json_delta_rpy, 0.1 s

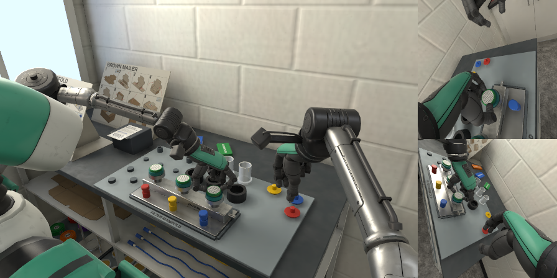R 493 -259 186, 1 0 -100, 75 66 0, 34, tips 15 22 124, 24 71 126, 6 72 125, -10 40 66, -22 39 60. L 500 -64 90, -2 -1 -100, -67 74 1, 21, tips 17 -22 107, 17 -70 108, 7 -45 63, -10 -43 56, -22 -41 51. Base. Camera -6 -434 564, 71 54 -45, 59 -80 -2

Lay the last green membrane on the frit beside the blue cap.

{"left": {"grip": 0.06}}
